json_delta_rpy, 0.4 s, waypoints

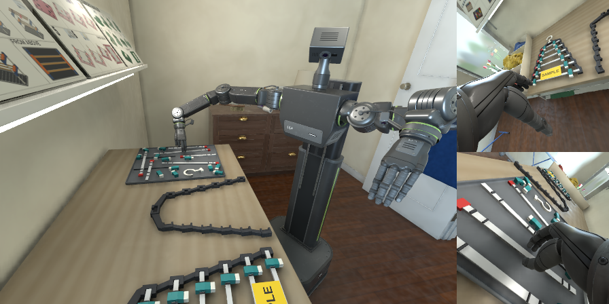R 453 -518 27, 0 0 -100, 40 92 0, 21, tips 13 22 105, 20 56 106, 5 56 105, -8 34 56, -18 33 50. L 437 399 270, 0 0 -100, -100 0 0, 81, tips 13 10 103, 18 -89 104, 3 -90 105, -11 -90 102, -24 -88 86. Base. Camera 948 476 523, -58 -70 -42, -78 63 4

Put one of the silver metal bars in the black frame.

{"right": {"position": {"x": 0.7, "y": 0.7, "z": -9.7}, "rotation": {"roll": -0.4, "pitch": -0.3, "yaw": 0.0}, "grip": 0.11, "thumb": {"thumb_x": 0.0, "thumb_y": 6.0, "thumb_z": 0.0}, "index": {"index_x": 0.0, "index_y": -6.0, "index_z": 0.0}, "middle": {"middle_x": 0.0, "middle_y": -5.0, "middle_z": 0.0}, "ring": {"ring_x": 0.0, "ring_y": 0.0, "ring_z": 0.1}, "little": {"little_x": 0.3, "little_y": 0.4, "little_z": -0.7}}, "left": {"position": {"x": 0.1, "y": -0.1, "z": 0.1}, "rotation": {"roll": -0.1, "pitch": 0.0, "yaw": 0.0}}, "base": {"forward": 0.0, "left": -0.2, "turn_left": 0.0}}
